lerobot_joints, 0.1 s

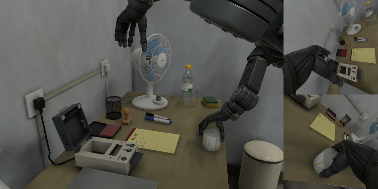R joints 79 -1 -125 107 -154 67 -71, 358 112 47, 0 0 -100, 89 45 0, 72, tips 13 -5 104, 18 84 106, 3 76 105, -10 74 102, -23 80 90. L joints 58 116 -38 122 104 -65 15, 361 440 420, 0 0 -100, -100 0 0, 81, tips 13 10 103, 18 -89 104, 3 -90 105, -11 -90 102, -24 -88 86. Torso joints 738. Camera -220 739 508, 83 -45 -34, -48 -88 0
{"right_j1.pos": 79.3, "right_j2.pos": -1.3, "right_j3.pos": -125.1, "right_j4.pos": 106.9, "right_j5.pos": -153.8, "right_j6.pos": 67.4, "right_j7.pos": -70.9, "right_grip.pos": 89, "right_thumb_x.pos": 12.9, "right_thumb_y.pos": -4.7, "right_thumb_z.pos": 104.4, "right_index_x.pos": 17.5, "right_index_y.pos": 83.5, "right_index_z.pos": 106.0, "right_middle_x.pos": 3.4, "right_middle_y.pos": 76.3, "right_middle_z.pos": 105.2, "right_ring_x.pos": -10.3, "right_ring_y.pos": 74.4, "right_ring_z.pos": 102.2, "right_little_x.pos": -23.5, "right_little_y.pos": 79.9, "right_little_z.pos": 89.9, "left_j1.pos": 57.8, "left_j2.pos": 116.3, "left_j3.pos": -38.2, "left_j4.pos": 121.8, "left_j5.pos": 104.4, "left_j6.pos": -65.1, "left_j7.pos": 15.3, "left_grip.pos": 100, "left_thumb_x.pos": 12.6, "left_thumb_y.pos": 10.3, "left_thumb_z.pos": 103.3, "left_index_x.pos": 17.8, "left_index_y.pos": -89.0, "left_index_z.pos": 104.3, "left_middle_x.pos": 3.3, "left_middle_y.pos": -89.5, "left_middle_z.pos": 105.3, "left_ring_x.pos": -10.6, "left_ring_y.pos": -90.1, "left_ring_z.pos": 102.1, "left_little_x.pos": -23.7, "left_little_y.pos": -87.9, "left_little_z.pos": 85.8, "t1.pos": 738.1}

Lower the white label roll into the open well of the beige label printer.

{"right_j1.pos": 79.7, "right_j2.pos": -1.3, "right_j3.pos": -124.8, "right_j4.pos": 107.3, "right_j5.pos": -153.4, "right_j6.pos": 67.5, "right_j7.pos": -71.0, "right_grip.pos": 87, "right_thumb_x.pos": 12.9, "right_thumb_y.pos": -1.9, "right_thumb_z.pos": 104.9, "right_index_x.pos": 17.6, "right_index_y.pos": 86.4, "right_index_z.pos": 104.8, "right_middle_x.pos": 3.4, "right_middle_y.pos": 72.5, "right_middle_z.pos": 105.2, "right_ring_x.pos": -10.4, "right_ring_y.pos": 73.4, "right_ring_z.pos": 102.2, "right_little_x.pos": -23.4, "right_little_y.pos": 77.8, "right_little_z.pos": 91.0, "left_j1.pos": 58.1, "left_j2.pos": 116.3, "left_j3.pos": -38.8, "left_j4.pos": 121.9, "left_j5.pos": 104.6, "left_j6.pos": -64.6, "left_j7.pos": 14.8, "left_grip.pos": 100, "left_thumb_x.pos": 12.6, "left_thumb_y.pos": 10.3, "left_thumb_z.pos": 103.3, "left_index_x.pos": 17.8, "left_index_y.pos": -89.0, "left_index_z.pos": 104.3, "left_middle_x.pos": 3.3, "left_middle_y.pos": -89.5, "left_middle_z.pos": 105.3, "left_ring_x.pos": -10.6, "left_ring_y.pos": -88.1, "left_ring_z.pos": 102.1, "left_little_x.pos": -23.7, "left_little_y.pos": -86.9, "left_little_z.pos": 86.3, "t1.pos": 738.1}
